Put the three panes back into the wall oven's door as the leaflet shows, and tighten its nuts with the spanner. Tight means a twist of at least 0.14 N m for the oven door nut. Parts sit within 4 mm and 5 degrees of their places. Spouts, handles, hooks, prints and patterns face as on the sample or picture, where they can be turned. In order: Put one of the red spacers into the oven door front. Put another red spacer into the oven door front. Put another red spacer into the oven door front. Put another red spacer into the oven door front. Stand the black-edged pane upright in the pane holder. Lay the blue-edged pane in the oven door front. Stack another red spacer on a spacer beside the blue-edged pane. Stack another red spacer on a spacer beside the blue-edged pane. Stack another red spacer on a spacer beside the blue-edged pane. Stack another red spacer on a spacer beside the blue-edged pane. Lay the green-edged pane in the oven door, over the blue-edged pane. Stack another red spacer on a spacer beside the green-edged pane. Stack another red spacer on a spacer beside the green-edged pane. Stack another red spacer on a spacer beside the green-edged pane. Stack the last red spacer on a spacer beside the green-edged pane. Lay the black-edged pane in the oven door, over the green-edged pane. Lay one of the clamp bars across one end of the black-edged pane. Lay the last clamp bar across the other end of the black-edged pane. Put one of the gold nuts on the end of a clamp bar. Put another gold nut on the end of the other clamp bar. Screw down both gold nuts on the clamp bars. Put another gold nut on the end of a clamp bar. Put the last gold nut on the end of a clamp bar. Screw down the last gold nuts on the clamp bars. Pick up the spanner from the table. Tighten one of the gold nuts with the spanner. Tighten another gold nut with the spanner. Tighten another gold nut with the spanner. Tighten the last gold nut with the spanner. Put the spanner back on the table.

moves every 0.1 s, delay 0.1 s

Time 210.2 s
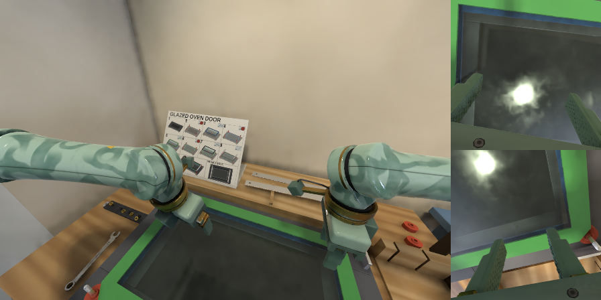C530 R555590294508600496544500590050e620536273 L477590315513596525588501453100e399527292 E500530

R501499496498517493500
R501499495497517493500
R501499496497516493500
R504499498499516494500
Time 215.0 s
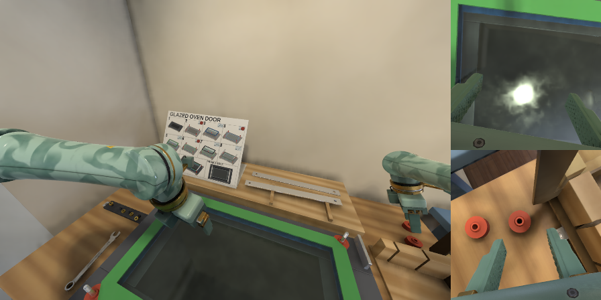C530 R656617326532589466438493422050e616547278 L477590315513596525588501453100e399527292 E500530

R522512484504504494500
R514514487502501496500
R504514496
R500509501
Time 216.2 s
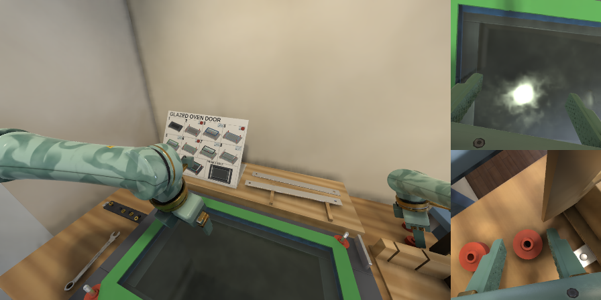C530 R663630321535588468432500426050e616555277 L477590315513596525588501453100e399527292 E500530

R499512499
R500506499
hold
hold
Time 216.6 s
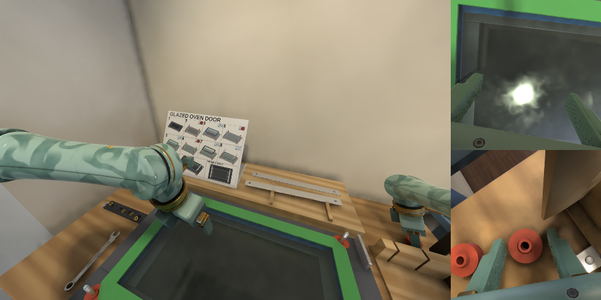C530 R663634321535588468432500426050e614559279 L477590315513596525588501453100e399527292 E500530

R500499500500500500495
hold
R500500500500500500495
hold
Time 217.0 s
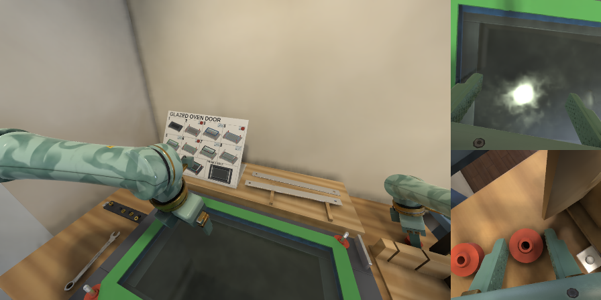C530 R663634321535588468432500426040e614559279 L477590315513596525588501453100e399527292 E500530

R500500499500500500495
R500499499
R500499499500500500495
hold
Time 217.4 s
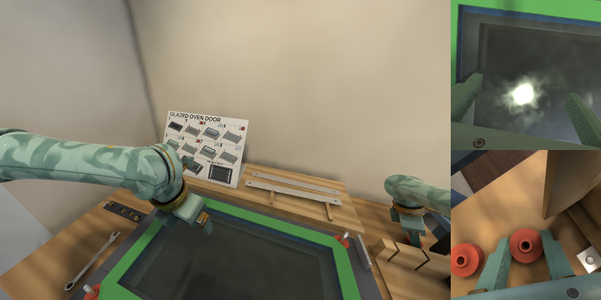C530 R663634321535588468432500426036e614559279 L477590315513596525588501453100e399527292 E500530

hold
hold
R500491500501500500500
R500481500
R500469499e511476493
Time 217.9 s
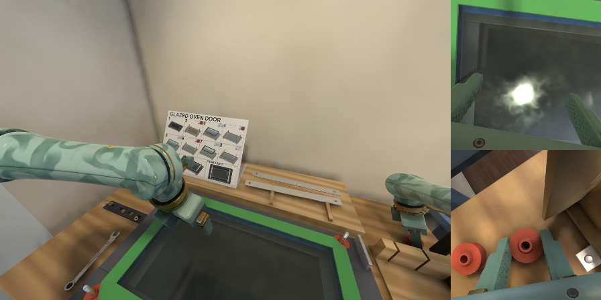C530 R663632321535588469432501426036e615557278 L477590315513596525588501453100e399527292 E500530

R499459499e512472492
R499452499e511471490
R500448499
R500446499
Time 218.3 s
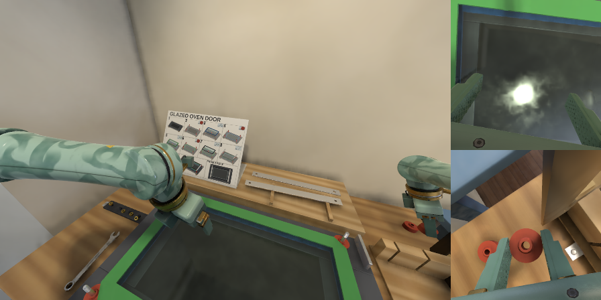C530 R663613321535588469433501426036e620545273 L477590315513596525588501453100e399527292 E500530

R496448499499499500500
R487454497499494500500
R477461496500488500500
R470477495500485500500
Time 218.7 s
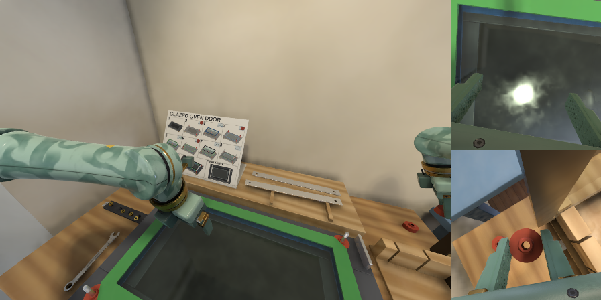C530 R659592320537588472438501422036e624535267 L477590315513596525588500453100e399527292 E500530

R465491494499483500500
R464498495499482500500
R463500495499482500500
R463500494500482501500
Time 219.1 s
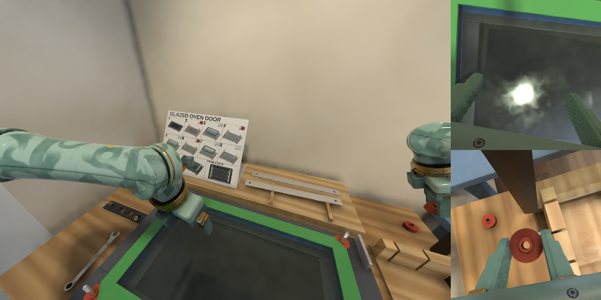C530 R644587319544588483461502408036e628532257 L477590315513596525588500453100e399527292 E500530

R463500494500482501500
R463501495499482501500
R463501495499482500500
R462500495500482500500
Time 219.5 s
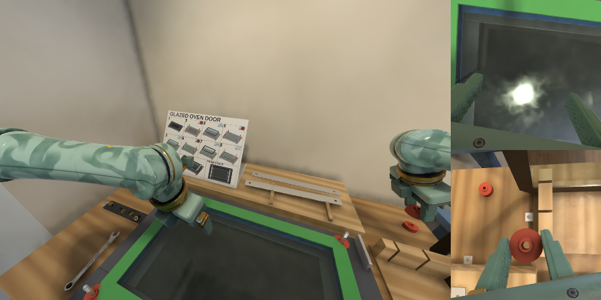C530 R628587317548588495488501401036e630532253 L477590315513596525588501453100e399527292 E500530

R462500495500482501500
R463501495499482501500
R462501495499482501500e496494506
R461500495500482501500e494492508
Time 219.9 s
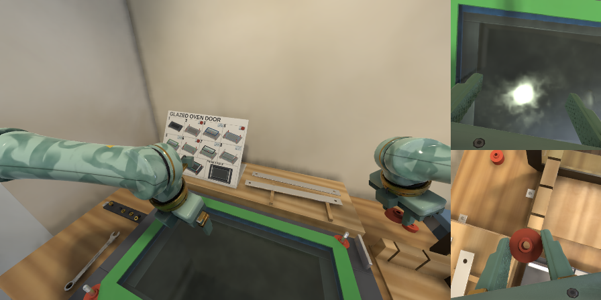C530 R611588315547588508515501401036e630532253 L477590315513596525588501453100e399527292 E500530

R461500495500482500500
R462501495499482500500
R463501495499482501500
R468503495500483501500
